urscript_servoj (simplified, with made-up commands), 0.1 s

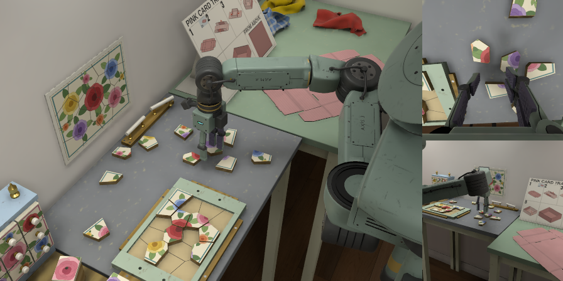R joints 79 106 -85 108 -73 90 35, 655 -179 50, -1 1 -100, -9 -100 -1, 51. Torso joints 568. Base. Camera 176 680 976, 36 -65 -67, -88 -48 -1
servoj([1.3731, 1.8417, -1.4797, 1.8856, -1.2732, 1.5741, 0.6114])
rq_move(146)
set_torso([0.568])
set_base([0.000, 0.000, 0.0000])

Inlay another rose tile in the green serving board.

servoj([1.3735, 1.8313, -1.5074, 1.8000, -1.2998, 1.5749, 0.5650])
